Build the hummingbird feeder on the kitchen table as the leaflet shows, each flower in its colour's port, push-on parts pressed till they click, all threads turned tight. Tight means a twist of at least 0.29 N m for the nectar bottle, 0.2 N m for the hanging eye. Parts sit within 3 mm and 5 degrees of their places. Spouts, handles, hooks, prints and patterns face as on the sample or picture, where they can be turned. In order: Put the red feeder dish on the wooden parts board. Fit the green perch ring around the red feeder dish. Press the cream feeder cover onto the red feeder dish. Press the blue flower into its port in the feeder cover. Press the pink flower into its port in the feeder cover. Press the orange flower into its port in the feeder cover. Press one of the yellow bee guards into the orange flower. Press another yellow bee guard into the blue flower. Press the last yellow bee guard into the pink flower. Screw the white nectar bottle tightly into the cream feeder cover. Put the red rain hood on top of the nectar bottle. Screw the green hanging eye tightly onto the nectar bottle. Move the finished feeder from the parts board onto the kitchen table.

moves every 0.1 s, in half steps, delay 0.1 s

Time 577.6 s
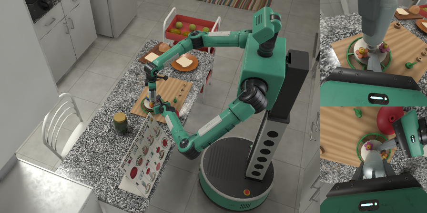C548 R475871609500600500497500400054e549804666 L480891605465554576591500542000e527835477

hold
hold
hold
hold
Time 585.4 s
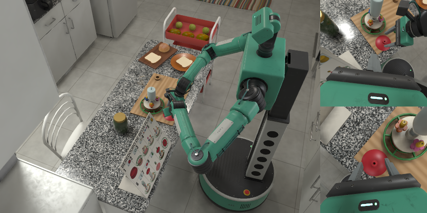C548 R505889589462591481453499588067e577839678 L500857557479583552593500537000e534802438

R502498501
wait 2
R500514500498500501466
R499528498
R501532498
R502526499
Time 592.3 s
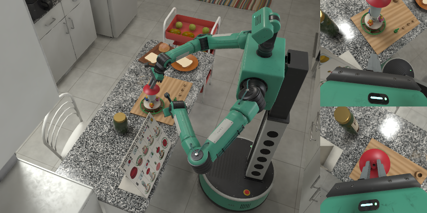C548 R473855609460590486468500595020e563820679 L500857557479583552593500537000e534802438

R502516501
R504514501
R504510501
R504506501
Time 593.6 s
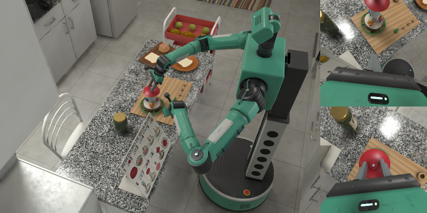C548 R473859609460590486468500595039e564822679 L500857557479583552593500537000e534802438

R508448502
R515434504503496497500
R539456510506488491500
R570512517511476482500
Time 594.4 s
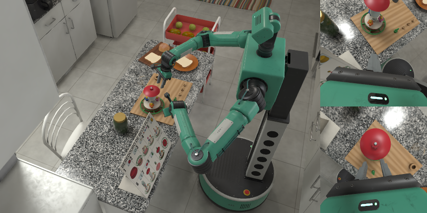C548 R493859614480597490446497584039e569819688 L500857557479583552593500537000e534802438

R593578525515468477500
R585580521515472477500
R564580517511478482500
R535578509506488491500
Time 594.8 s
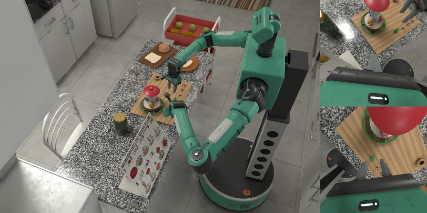C548 R510874619495600497430499572039e574822691 L500857557479583552593500537000e534802438

R514566504503496497500
R506550502
R502530501
R502512501
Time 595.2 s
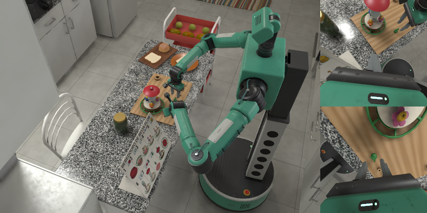C548 R514890620500600500427500568039e576827689 L500857557479583552593500537000e534802438

hold
hold
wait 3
R503514503
R503530503
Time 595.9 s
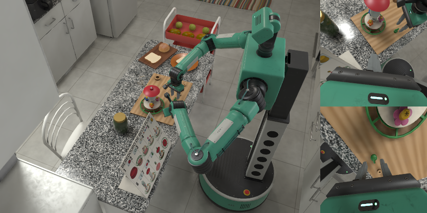C548 R514892620500600500427500568039e577828689 L500857557479583552593500537000e534802438

R504540501
R502540501
R502536501
R502526501
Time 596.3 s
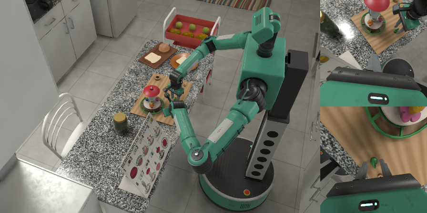C548 R514900620500600500427500568039e578831687 L500857557479583552593500537000e534802438

R502512501
R502504501
hold
hold
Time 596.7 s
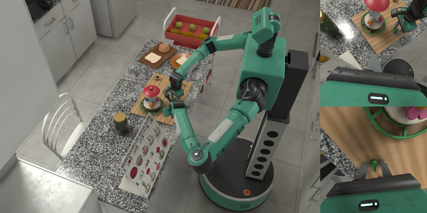C548 R514902620500600500427500568039e578832687 L500857557479583552593500537000e534802438

R502496501500498500460 L498508516504500501500
L491520535507500504500
L485534554511498505500
R501496502 L480542567515496506500
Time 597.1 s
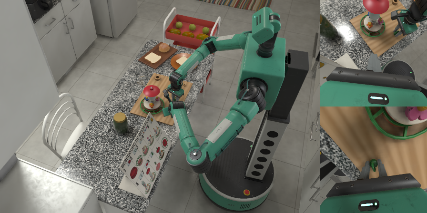C548 R514902620500600500426500567023e578832687 L498861563477580556593500538000e532807443

R502480501 L476550581518496509500
R502458501 L472554590520498510500
R500432500 L470558594522498510500e487572571
R496412499500498500500 L471556592522496510500e493572573
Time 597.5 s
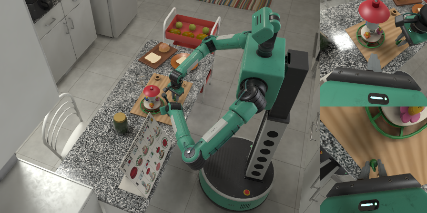C548 R514894620500600500426500567023e577829689 L492873582472569566592500539000e528821455

R480398499500484500500 L476550581518496509500
R462392496500470500500 L480540567516496509500
R440396492501456498500 L484530550512498508500
R426406490501446498500 L489522534507498504500
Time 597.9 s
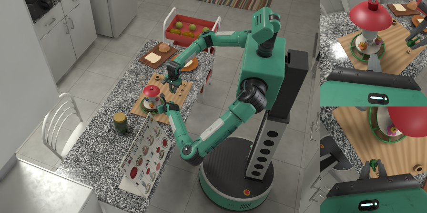C548 R506872619500600500414500551023e569818689 L487882596467560573591500541000e529834467

R420408491500440500500 L493508517
R418410490500438500500 L500500506502500501500
R420408491500438500500
R420410491499440502500 L502498499
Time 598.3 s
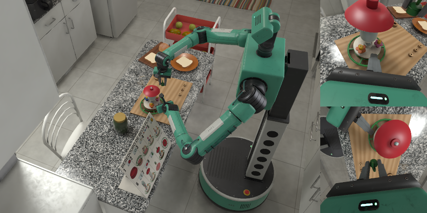C548 R489853617501600500400501509023e557804681 L486884599467558574591500541000e530835470

R419418493499440502500
R425436492502442501500
R450492495502460501500
R476544498499480502500
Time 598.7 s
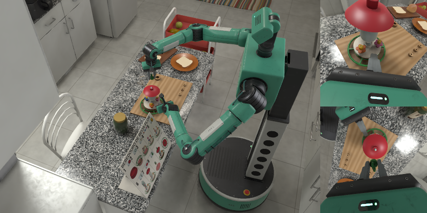C548 R474841615500600500404500472023e550795673 L486884599466558574591500541000e530835469

R494562500
R501546502499498502500
R504524501
hold
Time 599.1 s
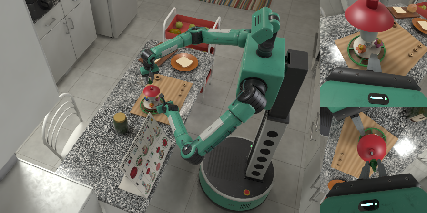C548 R472852615500600500405500467023e549799670 L486884599466558574591500541000e530835469

hold
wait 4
L491506512
L480514521
L478520527
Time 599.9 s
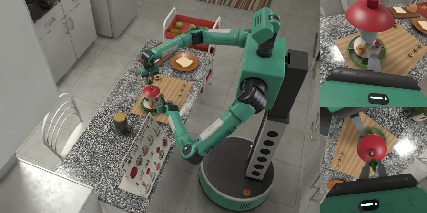C548 R472852615500600500405500467023e549799670 L485884599466558574591500541000e529836470

L484520522
L490518514501498502500e494504523
L496518507e498504516
L499518502500500500500e501506513
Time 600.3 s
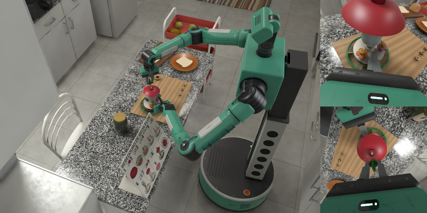C548 R472852615500600500405500467023e549799670 L481889604466557574591500542000e528837477

L502518501e502506509
L502522499e502506509
L505528497e502508509
L505530497e500506508
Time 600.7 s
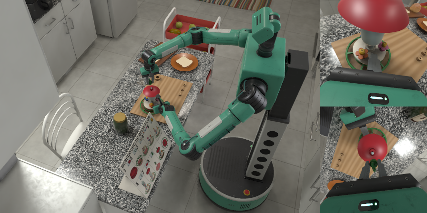C548 R472852615500600500405500467023e549799669 L480891605465556575591500542000e528838477

R499500502
hold
hold
hold
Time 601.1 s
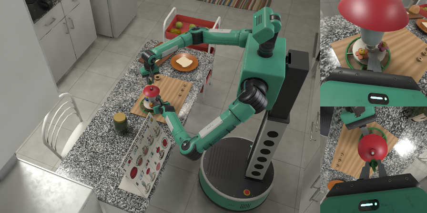C548 R472852615500600500405500467023e549799669 L480891605465555576591500542000e529838477

hold
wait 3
R505500489
R508500477
R510502472
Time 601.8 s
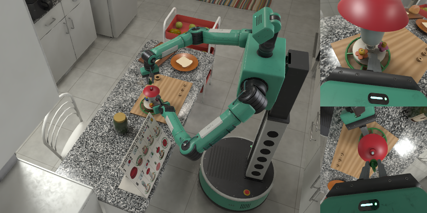C548 R473852614500600500405500468023e549799669 L480891605465555576591500542000e529838477

R509502474
R505504483
R502506494
R500510500
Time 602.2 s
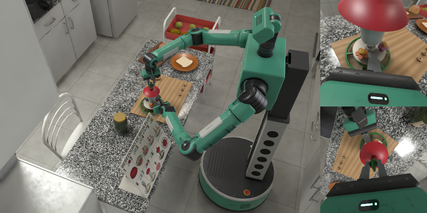C548 R474853609500600500405500467023e548800667 L480891605465555576591500542000e529838477

R501512502
R501514502
R499512502
R500514500
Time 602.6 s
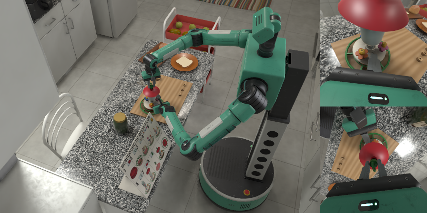C548 R474855609499600500405499468023e548800667 L480891605465555576591500542000e529838477

R500514500
hold
hold
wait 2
R502510501501546498500e502514494
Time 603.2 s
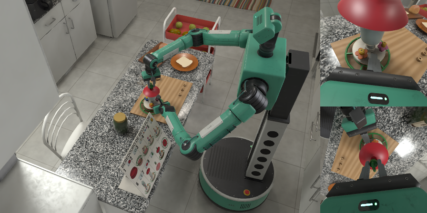C548 R474855609499600500405499468023e548800667 L480891605465555576591500542000e528838478

R502508501499592498500e502522492
R502506501498612499500e502522492
R501506502500612500500
R501506502500612500500
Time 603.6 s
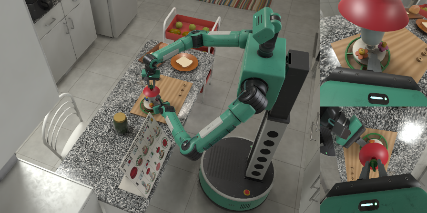C548 R474855609500600500404500529023e549804666 L480891605465555576591500542000e528838477

R504506501500614500500
R502504501500614500500
R502502501498612499500
R502502501498612501500e505526491
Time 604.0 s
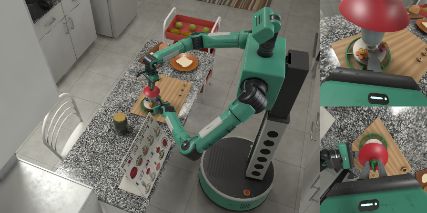C548 R474855609500600501457499590023e549807665 L480891605465555576591500542000e529838477

R502502499498612501500
R502502499498612499500
R502502499498612499500
R502502499498612501500
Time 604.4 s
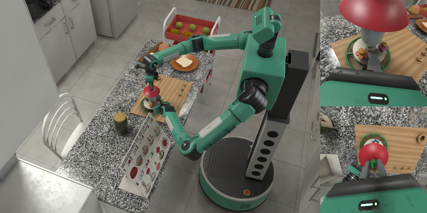C548 R474855609500600501536499593023e550811662 L480891605465555576591500542000e529838477

R502502501498612501500
R500502500496612501500
R500500500498612501500e505530481
R501498498498612501500
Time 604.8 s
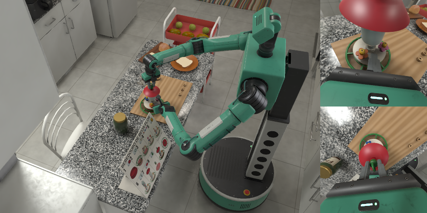C548 R474855609500600501593499537023e551816660 L480891605465555576591500541000e529838477

R500494500498612501500
R500492500498612501500
R500488500499606502500
R500486500499566502500
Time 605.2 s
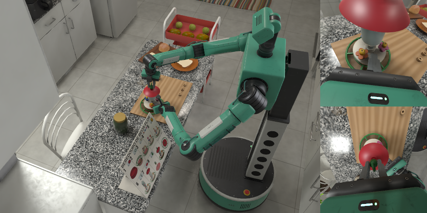C548 R475855609501600500590500457023e552821656 L480891605465555576591500541000e528838477

R500488500499526502500
hold
hold
R498490501498498499516
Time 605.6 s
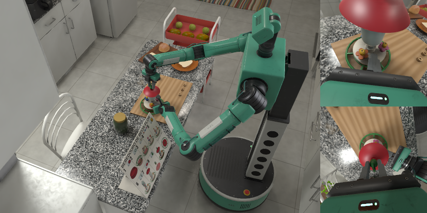C548 R475855609500600501580500440023e552822656 L480891605465555576591500541000e529838477

R498492501498490499500
R502496501500452500500
R504506501500408500500
R501504502501384498500
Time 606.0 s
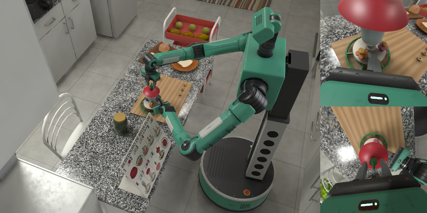C548 R475854609500600500592500460039e551819658 L480891605465555576591500542000e528838477

R499502502501380498500e495478511
R499502502500380500500
R501502502500380500500
R501500502500380500500
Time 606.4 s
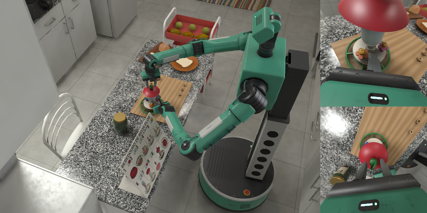C548 R474854609500600500594500535039e551816660 L480891605465555576591500542000e529838477

R500500500501380498500
R499500502501380498500
R501500502500380500500
R501500502500380500500e498486508
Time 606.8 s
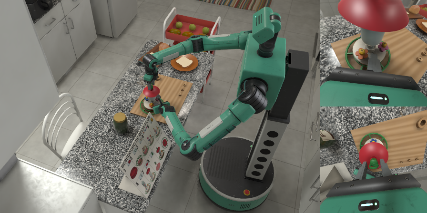C548 R474854609500600500522500598039e549809664 L480891605465555576591500542000e529838477

R502500501500378500500
R500500500501378498500
R499498502500380500500
R500500500500380500500
